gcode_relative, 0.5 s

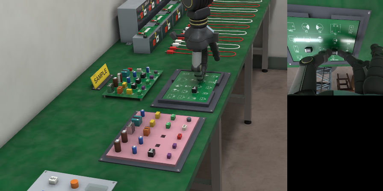R 573 -45 39, 1 -7 -100, 19 -98 7, 15, tips 0 -22 176, 30 111 167, 0 17 178, -30 110 168. Camera -110 1329 736, 50 -74 -45, -85 -52 -9

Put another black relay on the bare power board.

G91 G1 X0.5 Y-0.9 Z-1.6 A0.0 B0.0 C0.0 S1.0
